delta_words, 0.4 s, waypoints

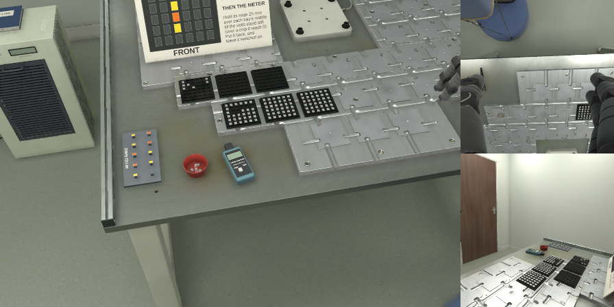R 522 727 768, 0 100 0, -100 0 -7, 152, tips 0 -92 177, 15 90 178, -15 90 178. Base. Camera 1046, -3 77 63, 100 3 0

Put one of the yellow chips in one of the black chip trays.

R right 0 B517587611
